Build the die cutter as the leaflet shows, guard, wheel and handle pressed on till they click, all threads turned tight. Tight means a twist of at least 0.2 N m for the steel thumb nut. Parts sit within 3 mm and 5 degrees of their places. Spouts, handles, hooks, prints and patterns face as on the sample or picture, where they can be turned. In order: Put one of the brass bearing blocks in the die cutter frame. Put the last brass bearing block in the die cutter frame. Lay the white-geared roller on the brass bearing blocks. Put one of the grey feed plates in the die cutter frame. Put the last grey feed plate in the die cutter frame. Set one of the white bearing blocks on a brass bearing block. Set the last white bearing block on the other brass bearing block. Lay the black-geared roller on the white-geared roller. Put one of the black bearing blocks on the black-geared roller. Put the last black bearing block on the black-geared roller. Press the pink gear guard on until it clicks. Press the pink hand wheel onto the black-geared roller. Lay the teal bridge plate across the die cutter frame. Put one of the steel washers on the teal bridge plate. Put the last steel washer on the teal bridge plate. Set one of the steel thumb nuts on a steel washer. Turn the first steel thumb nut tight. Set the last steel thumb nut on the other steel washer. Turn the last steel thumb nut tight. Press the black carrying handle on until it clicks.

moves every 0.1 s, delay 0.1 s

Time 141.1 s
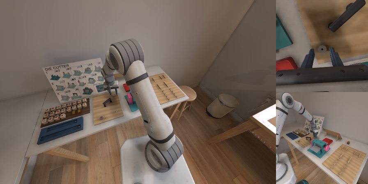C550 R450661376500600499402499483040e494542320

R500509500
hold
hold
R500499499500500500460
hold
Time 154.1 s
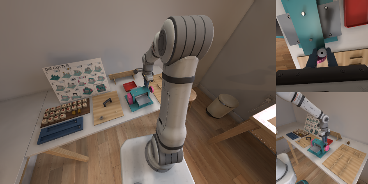C550 R520635379499600500501500600023e530524303

R499500500500558500500
R499500500500558500500
R499500500499558500500
R499500500499558500500
R499500500500545500500
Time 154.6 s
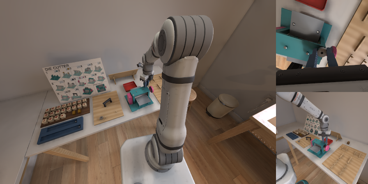C550 R520635379499600500581501558023e530524303

R499500500500523500500
hold
hold
R499500500500500500510
R499500500500500500509
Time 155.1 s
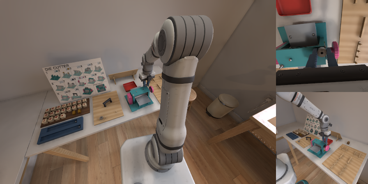C550 R520635379499600500592501540026e530524303

hold
hold
R501500500500496500500
R501500500500476500500
R500500500500455500500
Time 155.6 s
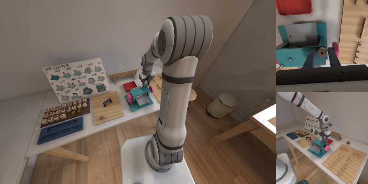C550 R520635379499600500585501552032e530524303

R500500500500445500500
R500500500500443500500
R500500500500442500500
R500500500500442500500
R500500500500442500500
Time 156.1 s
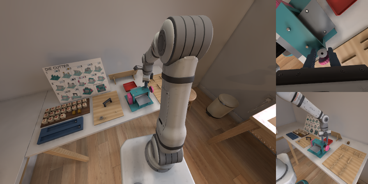C550 R520635379500600500489500599032e530524303

R501499500500442500500
R501499500499442500500
R500500500499442500500
R500500500500442500500
R500500500500442501500
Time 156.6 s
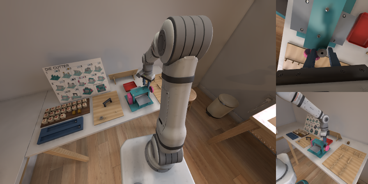C550 R520635379500600500409500540032e530524303

R500500500500442500500
R500500500500442500500
R500500500500442500500
R500499500500442500500
R500500500500442500500
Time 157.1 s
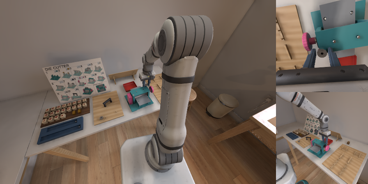C550 R520635379499600500414499450032e530524304

R499500500500442500500
R500500500500442500500
R500500500500442500500
R500500500500442500500
R500500499500443500500
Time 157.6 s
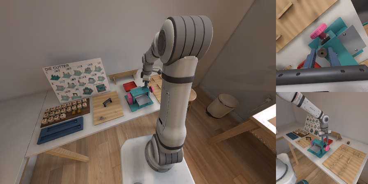C550 R520635379499600500500500400032e530524304

R500500500500443500500
R500499500500442500500
R500499500500442500500
R500500499500446500500
R500500499500465500500
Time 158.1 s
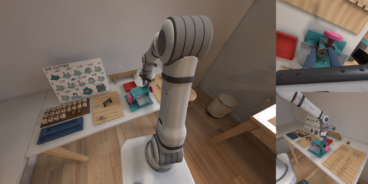C550 R520635379500600500585500448032e530524304

R500500500500486500500
hold
hold
R500500500500501500468
hold
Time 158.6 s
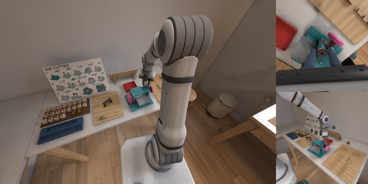C550 R520635379500600500591500459026e530524304

hold
hold
R500500500500503500500
R500500500500523500500
R500500500500544500500
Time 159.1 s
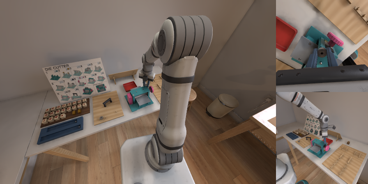C550 R520635379500600500585500447023e530524304

R500500500500556500500
R500500500500558500500
R500500500500558500500
R500500500500558500500
R500500500500558500500
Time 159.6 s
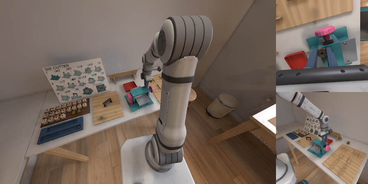C550 R520635379499600500499500400023e530524304

R500500500500558500500
R500500500500558500500
R500500500500558500500
R500500500500558499500
R500500500500558499500
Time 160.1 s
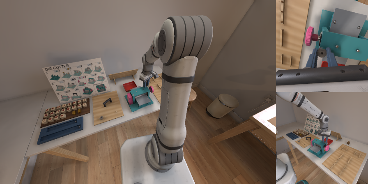C550 R520635379499600500408499460023e530524304

R500500500500558500500
R500500500500558500500
R500500500500558500500
R500500500500558500500
R500500499500558500500
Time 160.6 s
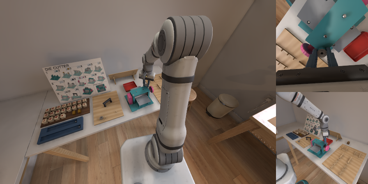C550 R520635379499600500414499551023e530524304

R500500499500558500500
R500500499500558500500
R500500499500558500500
R500500499500558500500
R500500499500558500500
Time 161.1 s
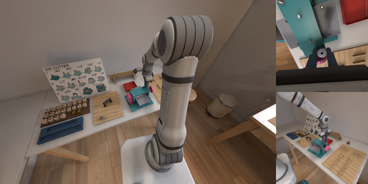C550 R520635379499600500511500599023e530524303

R500500499500558500500
R500500499499558500500
R500500500499558500500
R500500500500554500500
R500500500500535500500
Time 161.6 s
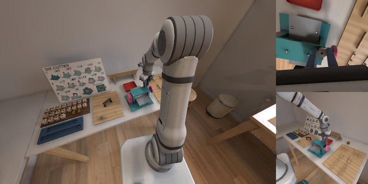C550 R520635379499600500586501551023e530524304

hold
hold
hold
R500500500500500500510
R500500500500500500509
hold
